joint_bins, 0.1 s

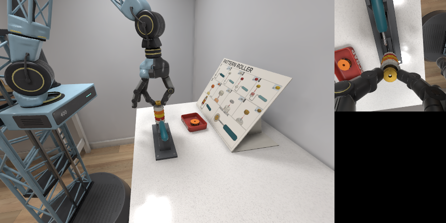R joints -32 18 -37 124 16 42 167, 567 -2 151, 0 0 -100, -100 4 0, 21, tips 0 -24 176, 30 94 176, 0 21 178, -30 94 176. Torso joints 545. Base. Camera 649 -580 404, -7 88 -47, 100 5 -6

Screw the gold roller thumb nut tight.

128 128 128 128 128 128 128 12 128 128 128 128 128 128 128 128 128 128 128 128 128 128 128 128
